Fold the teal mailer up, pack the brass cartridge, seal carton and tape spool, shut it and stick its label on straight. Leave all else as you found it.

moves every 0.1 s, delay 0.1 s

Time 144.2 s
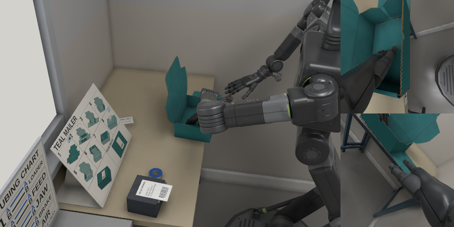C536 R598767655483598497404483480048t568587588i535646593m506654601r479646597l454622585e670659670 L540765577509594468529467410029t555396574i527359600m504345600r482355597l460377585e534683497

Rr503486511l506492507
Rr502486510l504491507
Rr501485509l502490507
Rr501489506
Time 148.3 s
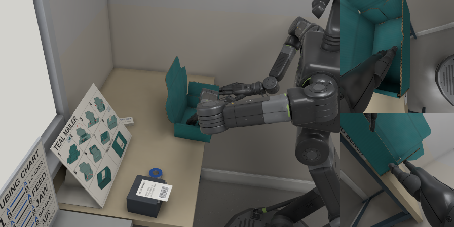C536 R574763639454584529412453496048t569588587i533646593m506656599r487614619l468602603e656681671 L540765577509594468529467410029t555396574i527359600m504345600r482355597l460377585e534683497

hold
hold
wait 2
R497496499506504501500
R495493499512508502500 Lm502530524
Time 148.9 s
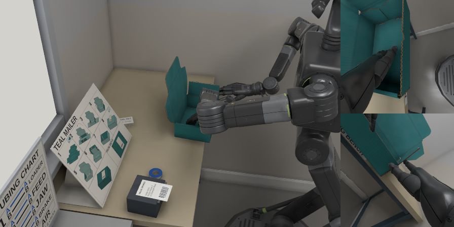C536 R574763639454584530412453496048t569588587i533646594m506656599r487614619l468602603e656681670 L540765577509594468529467410028t555396574i527359600m504345600r482355597l460377585e534683497

R495492498514509502500
R495492499514510501500
R495492498514510501500 Lm502530524
R495493498514509501500
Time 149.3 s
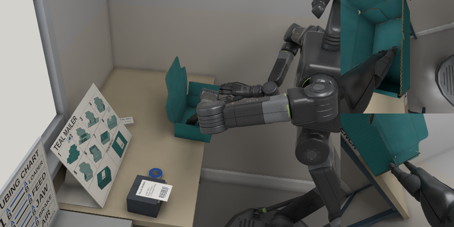C536 R573760640457574551413451499048t569588587i533646594m506656599r487614619l468602603e651688669 L540765577509594468529467410029t555396574i527359600m504345600r482355597l460377585e534683497

R494496500509500501500
R492499503503491500500
R491500505499486500500
R491500504498485500500
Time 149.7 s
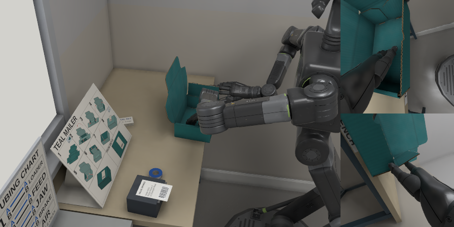C536 R570758641454569557414450492048t569588587i533646594m506656599r487614619l468602603e649691668 L540765577509594468529467410029t555396574i527359600m505345600r482355597l460377585e534683497

R490500503499485499500
R490500502499485499500
R490501501497486499500i503501497
R491502501495487498500i504502497
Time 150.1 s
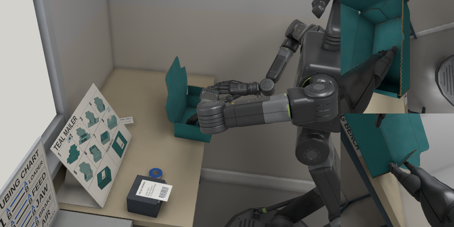C536 R567758642444570544418449474048t569588587i531645596m506656599r487614619l468602603e653684670 L540765577509594468530467410029t555396574i527359600m504345600r482355597l460377585e534683497

R491503501493487497500
R491503500493487496500
R491504499494487496500
R491503499494487496500
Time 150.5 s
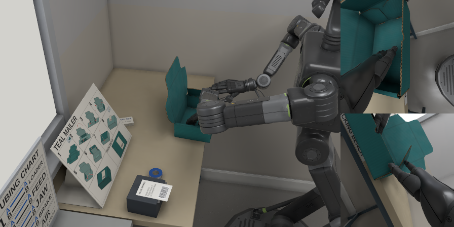C536 R564760642440576525421449464049t569587587i530646594m506656599r487614619l468602603e654679671 L540765577509594468530467410029t555396574i527359600m504345600r482355597l460377585e534683497

R491503499494487496500
R491504499494487496500
R491505498493488494500
R492506497493489493500
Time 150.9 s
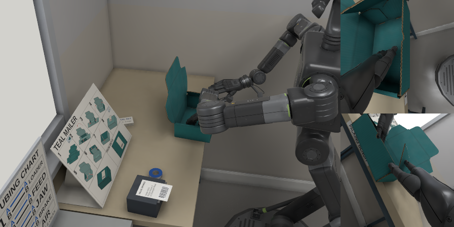C536 R561762642440580506427449455049t569588587i531647593m506656599r487614619l468602603e654678671 L540765577509594468530467410029t555396574i527359600m504345600r482355597l460377585e534683497

R493505497493489493500
R493506497494489492500
R493507496494489492500
R494507496494490492500e476496501
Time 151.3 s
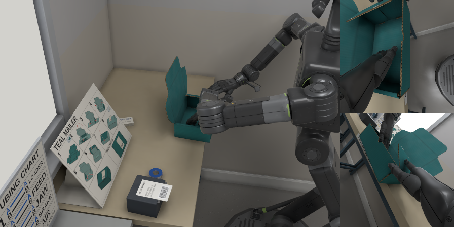C536 R559764641449585489429451449050t569588587i532648591m506656599r487614619l468602603e649677672 L540765577509594468529467410029t555396574i527359600m504345600r482355597l460377585e534683497

R496506496496494494500
R497505497499497496500
R499506496
R499505497500499499500
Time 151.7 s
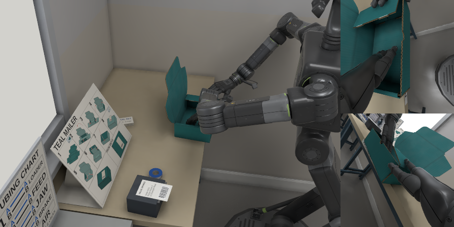C536 R558767640455587480430452446050t570587587i533648590m506657598r487614619l468602603e642676672 L540765577509594468529467410029t555396574i527359600m505345600r482355597l460377585e534683497

Ri501498502
hold
hold
R499503498i502499501
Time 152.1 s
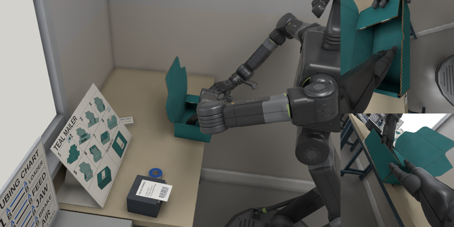C536 R558767640455587479431452446050t569587587i533647591m506657598r487614619l468602603e642677672 L540765577509594468529467410029t555396574i527359600m505345600r482355597l460377585e534683497

R499504498
R499505498
R499505498
R499505498
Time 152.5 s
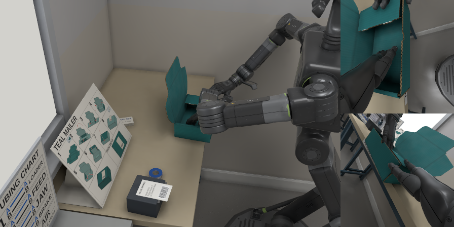C536 R558768640455587479431452446050t569587587i533648591m506657598r487614619l468602603e641678672 L540765577509594468529467410029t555396574i527359600m505345600r482355597l460377585e534683497

R500505498501500498500
hold
hold
R499504499 L502507495m501531524
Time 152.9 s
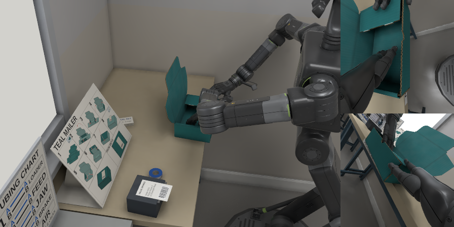C536 R558769640456587479431452447050t569587587i533648591m506657598r487614619l468602603e641678672 L540765577509594468529467410029t555396574i527359600m505345600r482355597l460377585e534683497

R499505499 L500498501
R500506499 L498491506
L497487507m501524517
R501505499 L497483509m500521513
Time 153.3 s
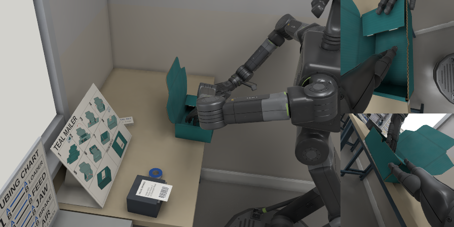C536 R558769640455587479431451446051t570588587i534649590m507658597r487614619l468602603e641678672 L539761580511592463529462412020t555396574i527359600m505363616r482355597l460377585e534681501

R501505499 L497480509m500512506
R501506499 L499477500500503500500m499485491e496484499
L501478487504505501500m499476485
Ri500497504 L502478479506506501500m499479486
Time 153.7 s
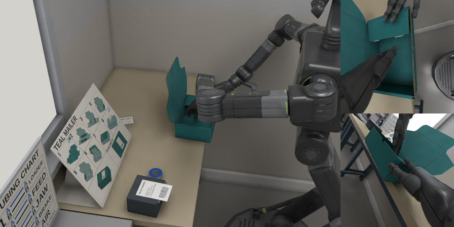C536 R558769640455587479431451446051t570588587i534649589m506658596r487614619l468602603e641679672 L538752581511591461526459412018t555396574i527359600m505367619r482355597l460377585e534676504

L502479480507507501500m500489491
R501506499 L500486494509510502500m500493493
Ri501497504 L500495509510512502500m500495494
L501502519509513501500m500496495
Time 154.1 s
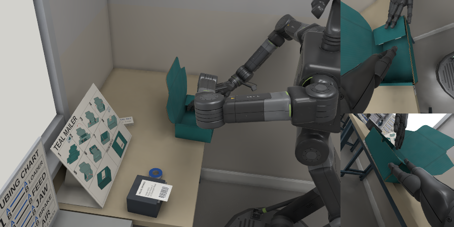C536 R558769639455587479431451447051t570587587i534649589m506658597r487614619l468602603e640679672 L538745578503596473513473405027t555396574i527359600m504349605r482355597l460377585e531673492

L500506523508513500500
R501507499 L500508522507512500500
L501510521506510500500
L501513517505508500500
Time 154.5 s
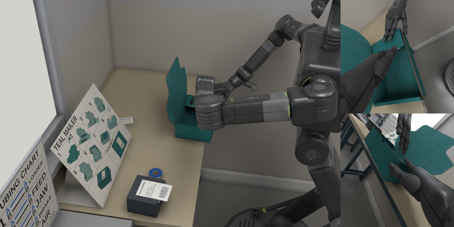C536 R558769640455587478431451447051t570587587i534649589m506658596r487614619l468602603e640679672 L538748587499598482498482402028t555396574i527359600m504347602r482355597l460377585e532677495

L501516513504506500500
L500518508502503500500e505510510
L501519506e505509510
L502517507e505509510
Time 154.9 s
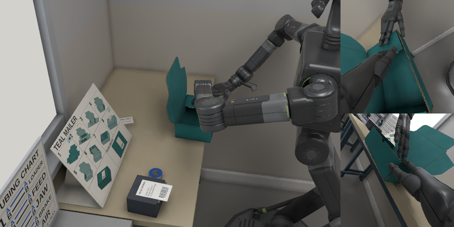C536 R558769640455587478431451447051t570587587i534649590m506658596r487614619l468602603e640679672 L539755592498599486490486401028t555396574i527359600m505347602r482355597l460377585e535682500

L503517508
L503515509
L502513509
L501508506
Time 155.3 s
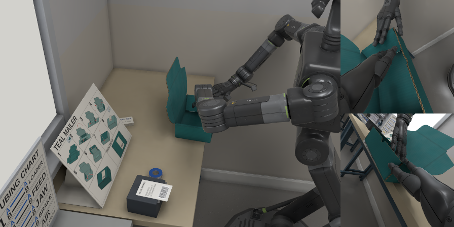C536 R558770639455587478431451447051t570587587i534649590m506658596r487614619l468602603e640679672 L540762596499599487491487401028t555396574i527359600m504346601r482355597l460377585e537686504

hold
Lm500502502
hold
hold
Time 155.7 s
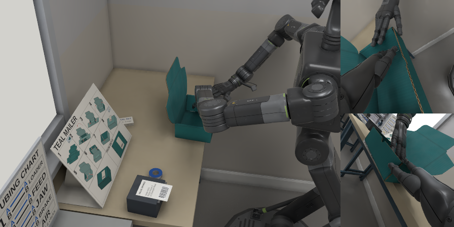C536 R558770639455587478431451447051t570587587i534649590m506658596r487614619l468602603e640679672 L540763597498599487491487401028t555396574i527359600m504347602r482355597l460377585e538688506

Lm501500501
R501505499
R501504499 Lm501500500
R501503499 Lm501499498
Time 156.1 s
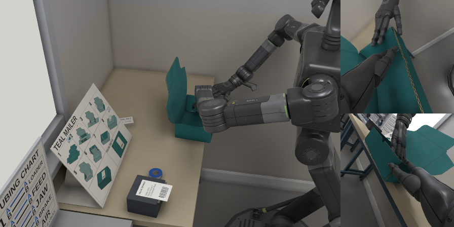C536 R558769640455587479431451447051t570587587i534648590m506658597r487614619l468602603e640679672 L540763597498599487491487401028t555396574i527359600m504347603r482355597l460377585e538688506

R501502499 Lm501498498
R501502499 Lm501500499
hold
Lm500499499
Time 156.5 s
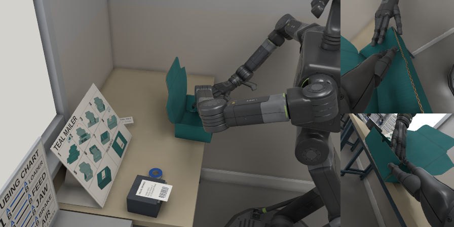C536 R558769640456587479431452446050t570587587i534648591m506657597r487614619l468602603e641678672 L540763597498599487491486401028t555396574i527359600m505347602r482355597l460377585e538688506

Ri501497504 Lm501500500
Lm500499499
L500501500
R501502499 L499504500
R501501499 L499507500500499500500m500499499
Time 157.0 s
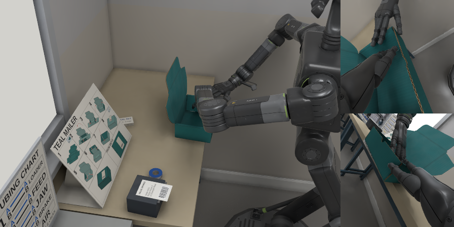C536 R558769640456587479431452446050t570587587i534647592m506657597r487614619l468602603e641678672 L540764597498599487491487401028t555396574i527359600m505347602r482355597l460377585e538688506

L498509501
L498508502
L500505504
R501501499 L502502507499500500500
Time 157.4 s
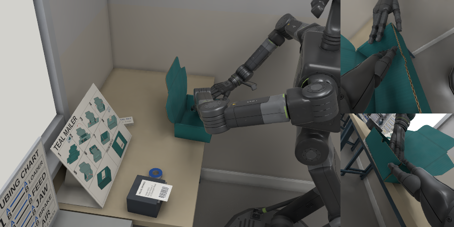C536 R558769640456587480430452446050t570587587i534646593m506657598r487614619l468602603e641678672 L539767598499599487492487401028t555396574i527359600m505346602r482355597l460377585e539690507

L503501509
Rr501502500 L504501509
Rr503504500 L505501509
R500501495r505505499 L505501507m502497496
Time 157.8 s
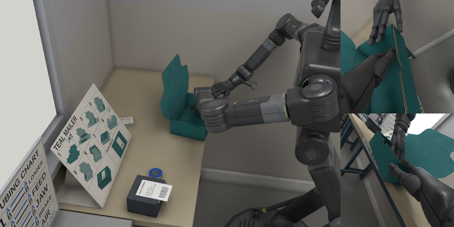C536 R558769641456588480430453447049t569587587i534646594m506656599r485611620l468602603e641678672 L540767601499599488493487401026t555396574i527359600m503350605r482355597l460377585e540691510

Rr507508497
Rr509511494 L500500499500500500500
Rr510512493 Lm504494493
Rr510511493 L500499500m504493493
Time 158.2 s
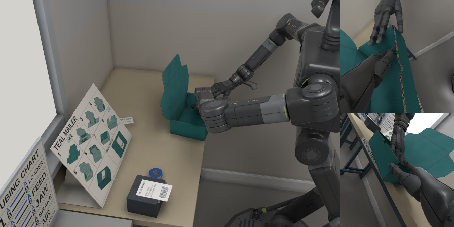C536 R558769641456588480429453448049t569588587i535646593m506657598r487612620l468602603e642678672 L540768602499599489494489401025t555396574i527359600m504352607r482355597l460377585e540691510

Rr509511493 Lm502493492
Ri499498502r508512493 Lm502492492
Rr507513493 Lm502492491
Rr506511495 L504499503498502499500
Rr505510496 L507499505m501490489
